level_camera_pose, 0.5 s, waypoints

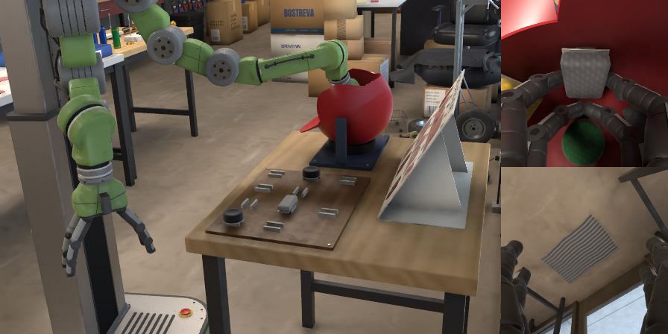R -292 534 970, 0 100 0, 88 0 47, 126, tips 18 -74 147, 18 74 147, -18 74 147, -18 -74 147. L 289 553 1771, 33 88 35, 88 -42 22, 39, tips 18 28 146, 18 -28 147, -18 -5 143, -18 6 143. Base. Camera 629, -2 36 93, 100 6 0
R427633492500600500588500547126t500500500i500500500m500500500r500500500 L572638693533588535588458522039t500500500i500500500m500500500r500500500 B500500500

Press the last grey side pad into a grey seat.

R427634492500600500588500547126 L571635691533588535588458521057t500509500i500490500m500478503r500522503
